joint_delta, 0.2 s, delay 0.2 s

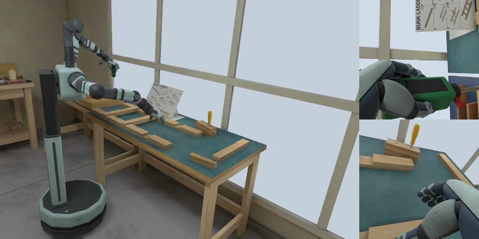R joints 128 86 42 91 35 -4 -50, 515 -475 171, 19 42 -89, 91 -41 0, 77, tips 13 -5 105, 18 84 105, 3 84 106, -11 85 102. L joints 170 17 -33 106 -13 -12 -61, 500 467 377, 20 43 -88, -94 35 -4, 36, tips 10 -21 105, 22 -68 106, 4 -70 107, -12 -93 101. Torso joints 812. Base. Camera -213 -1942 766, 50 80 -33, 86 -51 7

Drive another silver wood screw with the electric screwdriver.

R501501500501501500499501t500500500m500501500r500500500 L502499499501500500500485t504463484i498518497m499514497r500501500 B522385438
